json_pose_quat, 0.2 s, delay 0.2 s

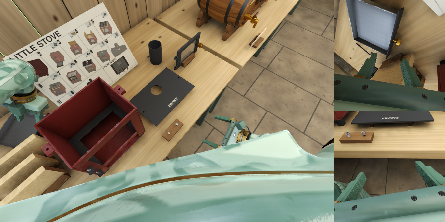R 283 -261 9, 65 57 -51, 71 -69 13, 110. L 447 409 127, -20 45 -87, -41 -85 -34, 53. Base. Head -14 64. Camera 106 -16 656, 43 -11 -90, -25 -97 0
{"right": {"position": [0.283, -0.261, 0.009], "rotation": [0.138, -0.788, -0.367, -0.475], "gripper": 0.110}, "left": {"position": [0.447, 0.409, 0.127], "rotation": [0.206, -0.950, 0.184, 0.148], "gripper": 0.053}, "base": [0.000, 0.000, 0.000], "head": [-0.252, 1.110]}

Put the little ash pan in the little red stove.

{"left": {"position": [0.454, 0.394, 0.108], "rotation": [0.205, -0.951, 0.178, 0.146]}}
